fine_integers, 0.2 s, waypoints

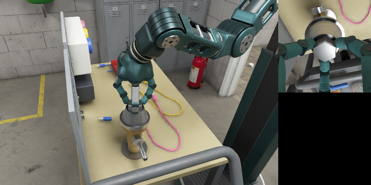R 609 36 208, 0 0 -100, -62 78 0, 40, tips 0 -28 152, 25 14 152, -25 14 152. Camera 781 454 583, -32 -73 -60, -92 39 3
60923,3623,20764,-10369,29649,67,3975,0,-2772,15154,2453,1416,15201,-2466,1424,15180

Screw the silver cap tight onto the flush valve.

61009,3725,20756,-2887,31279,-71,2516,0,-1470,14596,647,371,14354,-608,406,14322
